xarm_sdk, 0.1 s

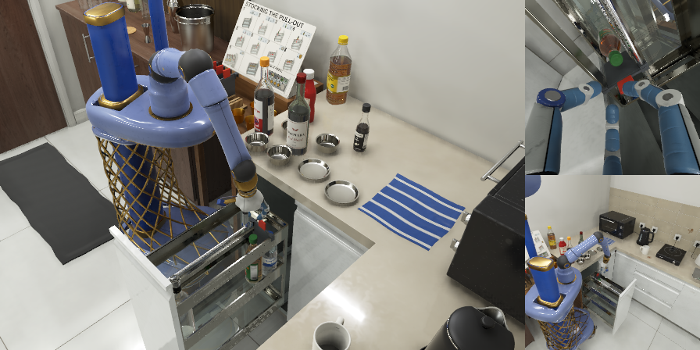R 484 -184 363, 2 20 -98, -8 98 19, 30, tips 0 -24 146, 20 11 147, -19 11 146. Base. Camera 980 -1163 1480, -33 69 -65, 90 43 1
arm.set_servo_cartesian([484.5, -184.5, 363.1, 168.8, 1.8, -175.8])
arm.set_gripper_position(179)
arm.move_thumb(0.0, -24.1, 146.3)
arm.move_index(19.9, 11.4, 146.7)
arm.move_middle(-19.1, 10.6, 146.4)
base.move(0.0, 0.0, 0.0)

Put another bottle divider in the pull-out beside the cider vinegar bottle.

arm.set_servo_cartesian([488.0, -161.8, 412.8, 168.9, 0.2, -180.8])
arm.set_gripper_position(127)
arm.move_thumb(0.0, -23.1, 146.3)
arm.move_index(16.9, 10.4, 145.6)
arm.move_middle(-17.0, 9.6, 145.4)
base.move(0.0, 0.2, 0.0)
